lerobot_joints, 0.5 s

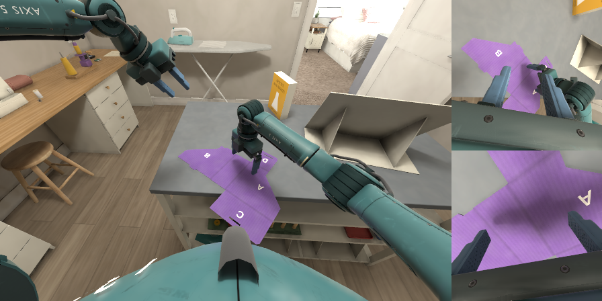R joints 59 6 -56 64 -131 99 -81, 545 -43 60, 0 1 -100, -81 -59 -1, 110. L joints 128 41 -127 89 -54 48 39, 578 165 319, 38 -42 -82, -1 -89 45, 44. Torso joints 427. Base. Head 3 45. Camera 111 4 538, 71 4 -70, 5 -100 0
{"right_j1.pos": 59.1, "right_j2.pos": 6.0, "right_j3.pos": -56.3, "right_j4.pos": 63.8, "right_j5.pos": -130.7, "right_j6.pos": 98.6, "right_j7.pos": -81.1, "right_grip.pos": 100, "left_j1.pos": 128.1, "left_j2.pos": 40.6, "left_j3.pos": -126.9, "left_j4.pos": 89.3, "left_j5.pos": -53.7, "left_j6.pos": 47.9, "left_j7.pos": 38.6, "left_grip.pos": 40, "t1.pos": 427.0, "forward.pos": 0.0, "left.pos": 0.0, "turn_left.pos": 0.0, "pan.pos": 2.8, "tilt.pos": 44.6}

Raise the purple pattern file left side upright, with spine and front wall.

{"right_j1.pos": 64.1, "right_j2.pos": 11.8, "right_j3.pos": -55.3, "right_j4.pos": 53.4, "right_j5.pos": -126.9, "right_j6.pos": 94.8, "right_j7.pos": -111.3, "right_grip.pos": 100, "left_j1.pos": 128.1, "left_j2.pos": 40.6, "left_j3.pos": -126.9, "left_j4.pos": 89.3, "left_j5.pos": -53.7, "left_j6.pos": 47.9, "left_j7.pos": 38.6, "left_grip.pos": 40, "t1.pos": 426.8, "forward.pos": 0.0, "left.pos": -0.1, "turn_left.pos": 0.0, "pan.pos": 2.8, "tilt.pos": 44.6}
